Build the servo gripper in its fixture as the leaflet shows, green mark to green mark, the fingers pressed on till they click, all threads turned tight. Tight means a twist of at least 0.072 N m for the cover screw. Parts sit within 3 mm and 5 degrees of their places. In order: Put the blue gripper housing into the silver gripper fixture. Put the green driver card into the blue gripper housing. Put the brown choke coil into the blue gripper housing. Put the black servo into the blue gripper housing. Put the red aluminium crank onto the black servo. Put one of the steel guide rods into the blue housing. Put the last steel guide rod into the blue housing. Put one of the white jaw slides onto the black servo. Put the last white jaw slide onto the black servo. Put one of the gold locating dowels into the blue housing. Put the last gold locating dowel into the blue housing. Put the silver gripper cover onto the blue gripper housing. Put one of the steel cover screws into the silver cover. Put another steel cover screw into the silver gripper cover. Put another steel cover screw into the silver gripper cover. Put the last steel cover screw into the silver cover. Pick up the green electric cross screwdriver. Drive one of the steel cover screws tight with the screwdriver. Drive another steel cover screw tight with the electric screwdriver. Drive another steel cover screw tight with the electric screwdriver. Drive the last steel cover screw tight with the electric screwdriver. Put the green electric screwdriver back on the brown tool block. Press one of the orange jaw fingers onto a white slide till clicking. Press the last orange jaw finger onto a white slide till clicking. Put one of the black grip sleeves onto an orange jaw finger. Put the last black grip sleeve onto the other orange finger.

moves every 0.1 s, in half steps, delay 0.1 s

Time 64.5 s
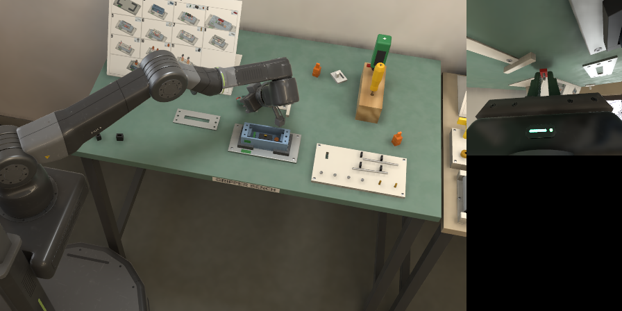C553 R513852568450570551429500430013e460770514

R498516498
R498508498
R498502498500500498500
hold
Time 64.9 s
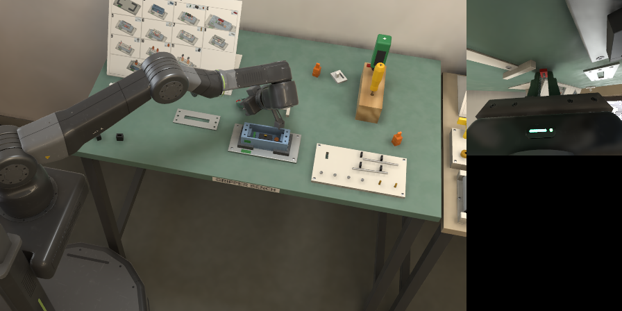C553 R512855568450571551429500430013e461771514

hold
R498500498500500500515
hold
hold
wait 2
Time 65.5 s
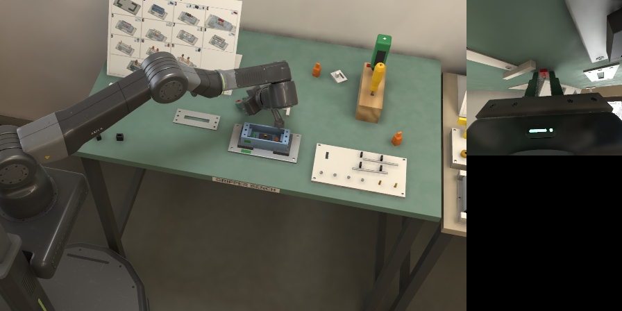C553 R513855568450571551429500430028e461771514

hold
R496490499
R496474499
R498462498
R498464498
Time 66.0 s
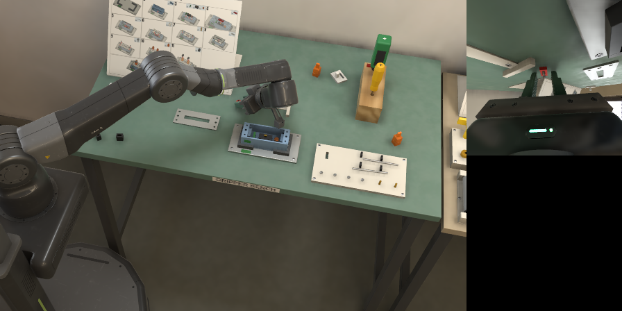C553 R512852568451571551429500430028e460768514

R498474498
R498486498
hold
hold
